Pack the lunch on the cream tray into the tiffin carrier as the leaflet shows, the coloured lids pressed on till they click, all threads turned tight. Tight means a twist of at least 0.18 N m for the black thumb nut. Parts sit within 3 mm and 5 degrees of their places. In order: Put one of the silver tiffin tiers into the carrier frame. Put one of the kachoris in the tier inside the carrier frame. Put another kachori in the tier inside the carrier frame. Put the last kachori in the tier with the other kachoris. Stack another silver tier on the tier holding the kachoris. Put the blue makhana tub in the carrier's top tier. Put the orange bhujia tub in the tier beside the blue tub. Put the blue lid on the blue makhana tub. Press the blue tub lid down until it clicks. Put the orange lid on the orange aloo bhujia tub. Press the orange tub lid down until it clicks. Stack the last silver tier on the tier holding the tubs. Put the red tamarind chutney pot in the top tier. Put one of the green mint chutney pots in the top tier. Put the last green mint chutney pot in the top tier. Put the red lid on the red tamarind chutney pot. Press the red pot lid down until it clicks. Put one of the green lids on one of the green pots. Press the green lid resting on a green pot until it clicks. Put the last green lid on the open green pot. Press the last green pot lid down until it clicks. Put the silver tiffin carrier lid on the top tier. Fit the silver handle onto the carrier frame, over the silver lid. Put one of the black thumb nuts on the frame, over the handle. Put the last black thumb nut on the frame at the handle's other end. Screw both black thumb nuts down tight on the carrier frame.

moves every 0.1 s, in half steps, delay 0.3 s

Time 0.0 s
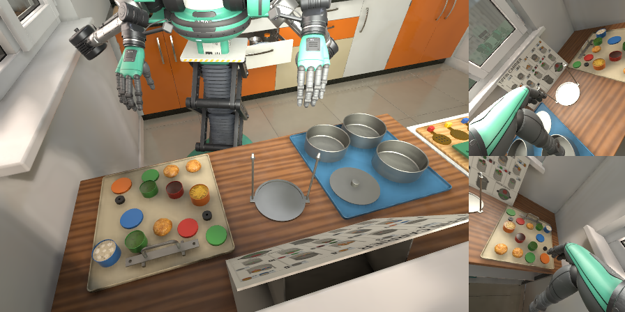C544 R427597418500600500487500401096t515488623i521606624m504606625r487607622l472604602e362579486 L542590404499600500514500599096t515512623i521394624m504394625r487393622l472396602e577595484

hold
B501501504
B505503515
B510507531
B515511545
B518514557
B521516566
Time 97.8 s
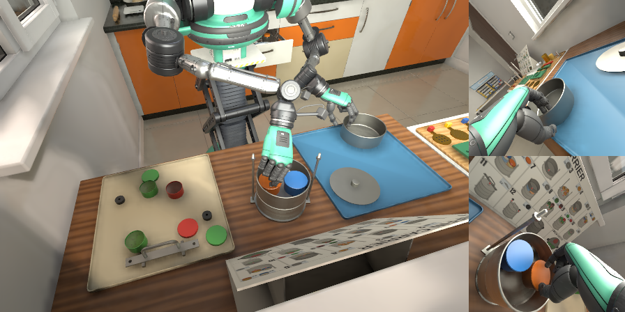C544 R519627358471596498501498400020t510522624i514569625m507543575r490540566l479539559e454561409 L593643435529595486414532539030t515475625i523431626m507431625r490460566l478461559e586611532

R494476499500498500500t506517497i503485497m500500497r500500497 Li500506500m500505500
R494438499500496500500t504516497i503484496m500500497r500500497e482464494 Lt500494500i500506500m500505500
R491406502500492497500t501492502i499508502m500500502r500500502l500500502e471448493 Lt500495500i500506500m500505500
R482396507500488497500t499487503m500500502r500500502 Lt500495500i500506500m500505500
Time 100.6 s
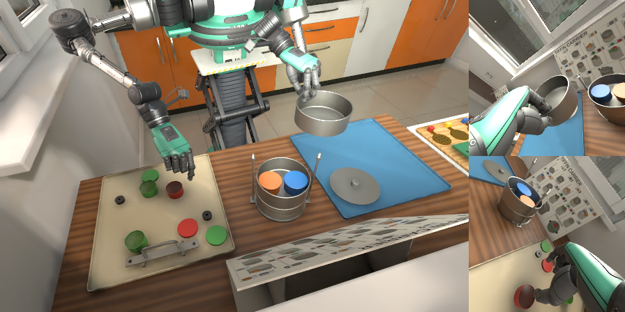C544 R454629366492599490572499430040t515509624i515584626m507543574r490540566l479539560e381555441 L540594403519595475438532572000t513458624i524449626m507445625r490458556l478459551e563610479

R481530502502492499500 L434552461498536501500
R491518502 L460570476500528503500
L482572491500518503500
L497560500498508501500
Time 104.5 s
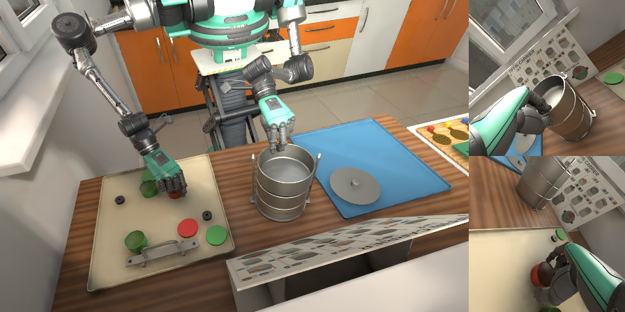C544 R447647368496599491577497437040t515509624i515584626m507543574r490540566l479539560e381558441 L522617377508597475466526590000t515459624i524448626m506446625r490457556l478458551e557609475

L500506500i493526486m498523484e507496496
L501504502
hold
hold
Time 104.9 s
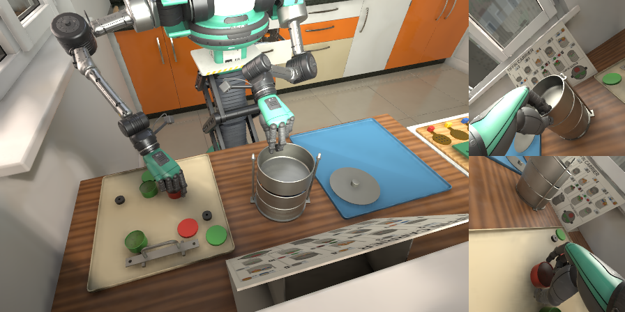C544 R447647368496599491577497437040t515509624i515585626m507543574r490540566l479539560e381558441 L521617377507597478465523591000t515459624i524448626m506446625r490457556l478458551e559607473

L500494500501500502500
L500490500504500505500
L499496498504500505500
L498504501503500503500
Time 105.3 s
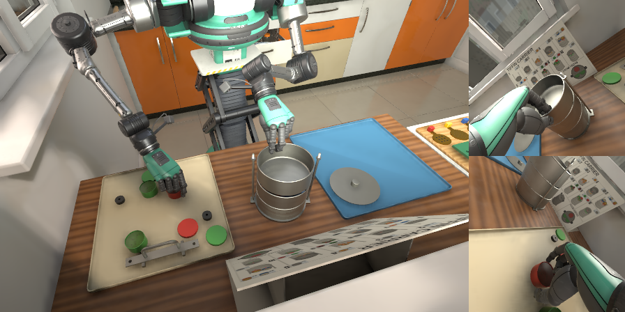C544 R447647368496599491577497437040t515509624i515585626m507543574r490540566l479539560e381558441 L521617377507597478464523591000t515459624i524448626m507446625r490457556l478458551e559607473

L498504501
hold
hold
R500500500t500506500i500496500 Lt507475489i497514494m498513493
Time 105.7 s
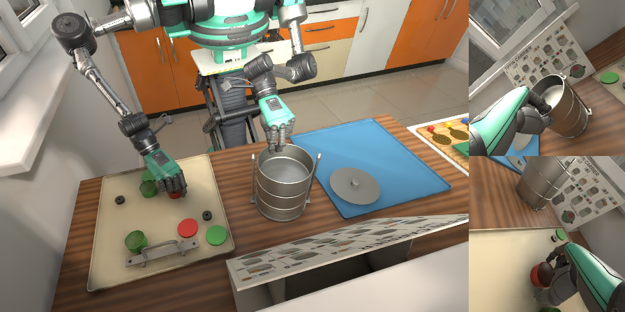C544 R447647367496599491577497437040t515509624i515585626m507543574r490540566l479539560e381558441 L521617377505598480464520591000t515459624i524447626m507446625r490457556l478458551e558606472

Lt500499500i500501500m500501500
R498500501t500506500 Lt500501500i499499500m501499500
Rt500504500i500496500 Lt500501499i499498500m502499500
Rt500503500i500495500 Lt501501499i499498499m501499499
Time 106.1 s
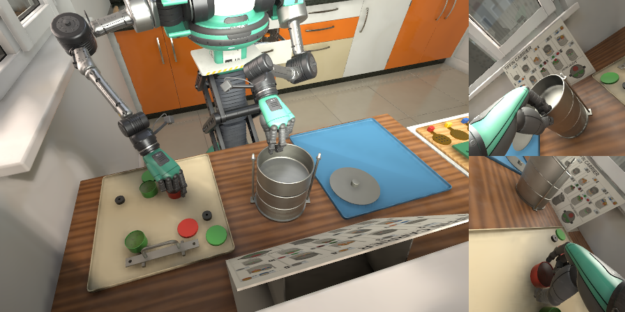C544 R447647367496599491577497437034t515513624i515582626m507543574r490540566l479539560e381558441 L521617377505598480464520591000t515460625i525448626m504446625r490457556l478458551e558606472

Rt500503500 Lt501501499i500494500m500497499
Rt501500500i500498500 Lt501507499i500490499m500492500r500501504l501502502
Rt501504499i500496499m500500498r500501498l500500498 Lt501514499i501482497m500487500l500501503
Rm500500497r500500497 Lt500511500i500486496m500490500r500502507l501502506
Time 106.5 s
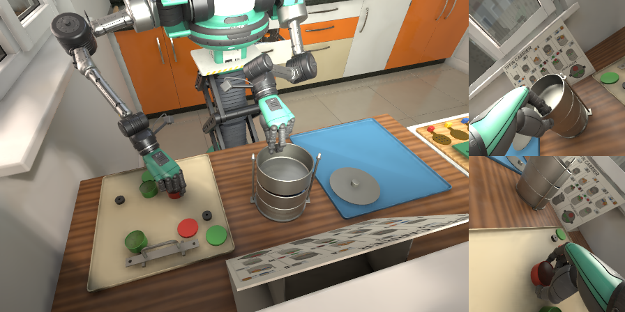C544 R447647368496599491577497437030t515516625i515578626m507543574r490540566l479539560e381558441 L521617377505598480464520591003t515463624i523446627m507444625r490457556l478458551e558606472

Rt500506499i500495499m500500497l500500497 L500500500t500506501i500493499m500496501l500500504
Rt500505500m500500497r500500497 Lt500500501i500500501r500500504
Rm500500497l500501498 L500496500i500503501m500501500r500500502l500500502
R500498500 L501478502r500500502
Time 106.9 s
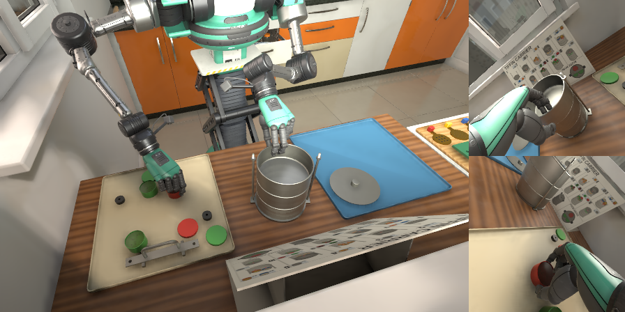C544 R447647368496599491577497437029t515516624i515578625m507543572r491540564l479539557e381558441 L521617377505598480464520591028t515474624i524430624m507432625r490459562l478460556e558606472

R500494500r499501498 L503456500i500501500
R502478499501498502500 L520436496504504502500r500500502l501500501e520470474
R505460496501496502500 L545430495507506502500e556450467
R522440482498492501500 L578458491508508501500r500501501e590444481
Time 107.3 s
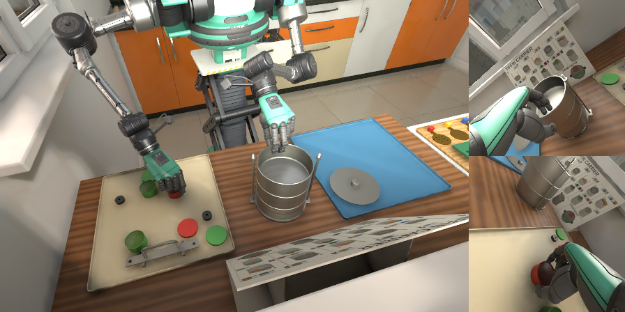C544 R447647368496599491577497437029t515516624i515578625m507543569r490540562l478540556e381558441 L521613377505598480464520591025t515473625i524433625m506433625r490459565l478460558e558605471

R540428470498488501500 L604496488510510502500l500501501e596458507
R557428459500486500500 L614526487511508504500e571490527
R569432452500486500500e538490448 L611540487510508502500e548506533
R575438449500486500500 L602552486508508501500
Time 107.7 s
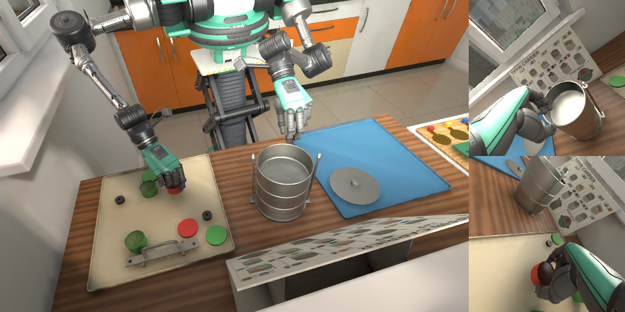C544 R451636364495599490581498441029t515516624i515578625m507543569r490541561l478540555e382557440 L535605375503599486469514594025t515473625i524433625m507433625r490460566l479460559e574596468

R578438450500486500500 L600556486507508502500
R580446455500486500500t499505499l501500499 L596562488507506502500
R585446459500486500500 L593568491506506501500
R589448461500486500500 L588572490506506501500
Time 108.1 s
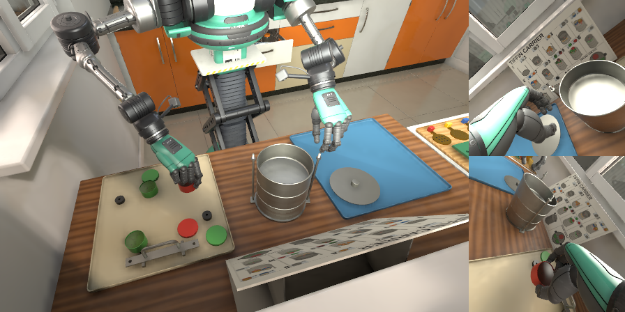C544 R466622354496599490586498449029t515516624i515578625m507543569r490541561l478540555e391555429 L557615373500600492475508596025t515473625i524433625m507433625r490460566l478461560e583597475

R590452465498484501500 L581572491506506501500
R592456471497482500500e575486456 L566566492506506501500
R596456478499482498500 L552558494
R599460489499482498500 L536542497503502500500
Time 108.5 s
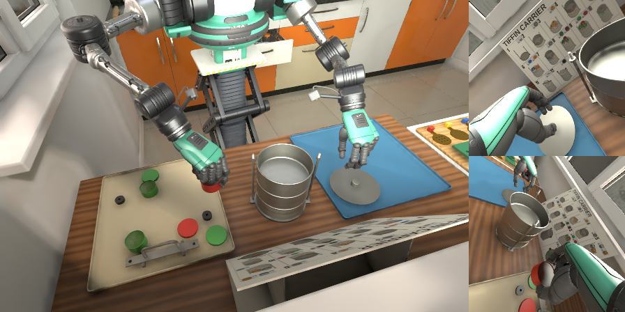C544 R485612346497599490591499459029t514517624i515578625m507543569r490541560l479540555e405554417 L576630371499600497479503598025t515473625i524433625m507433625r490460566l478461560e587597479

R601468497500482500500 L523530499
R600476509500482500500 L510512500500502500500
R595484518498480501500e573494485 L503504500
R580498525497482500500e560498488
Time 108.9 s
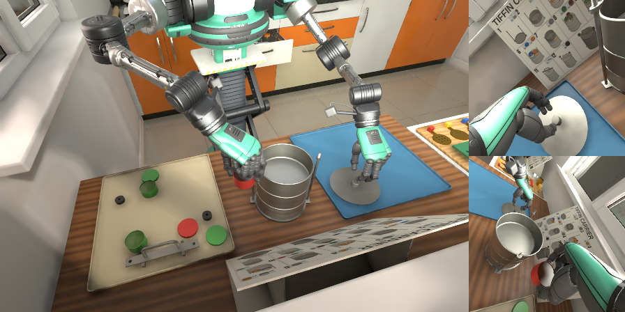C544 R506604343499599490596498472029t514517624i515578625m507543569r490541560l479540555e423552410 L584640370499600500481500598025t515473625i524433625m507433625r490460566l478461560e587596479

R563506526499486498500e541504493
R542510520499490498500e527508496
R527510514500492500500e519506498
R514504507
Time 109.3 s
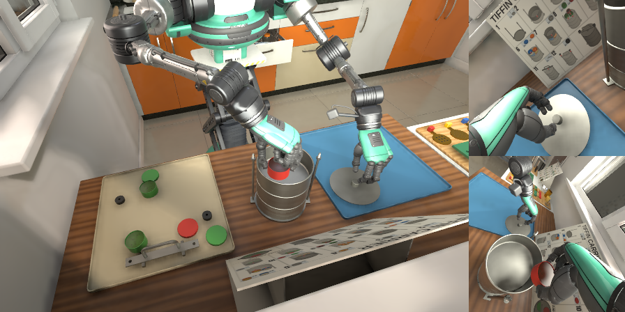C544 R524603347500599489599498485029t514517624i515578625m507543569r490541560l479540555e436552408 L585641370499600500482500598025t515473625i524433625m507433625r490460566l478461560e587597479

hold
hold
hold
R498500501 L498478501499500498500
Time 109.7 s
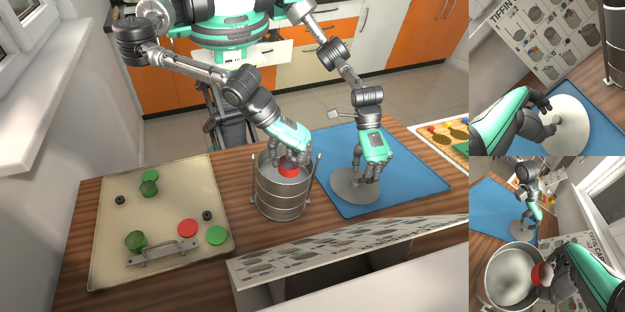C544 R527604349500599489599499488029t514517624i515578625m507543569r490541560l479540555e439553407 L585640370499600500482500598025t515473625i524433625m507433625r490460566l478461560e587597479

L495456507494502499500
L478438523486506499500
L457436545476508496500
L438444563471510496500e531524583
L424458572466512497500
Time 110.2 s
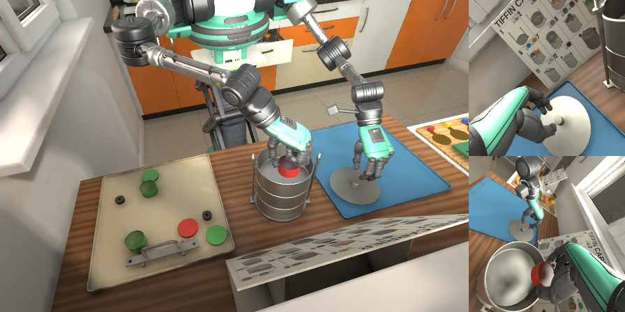C544 R527604349500599489599499488029t514517624i515578625m507543569r490541560l479540555e438553407 L584634371499600496483503598025t515473625i524433625m507433625r490460566l478461560e590597482

L413474571466514497500
L408486567465514498500
L406494556464516501500
L408502542464516501500
